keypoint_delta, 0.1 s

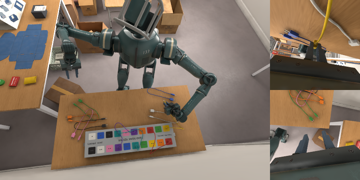R -385 783 443, -18 92 -33, -87 -31 -38, 42. L 291 1003 331, -25 70 67, -94 0 -35, 11. Base. Camera 1045, 4 91 41, 100 -4 0

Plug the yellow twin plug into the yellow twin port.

R500500500 L500474496502504497483508487 B500500500
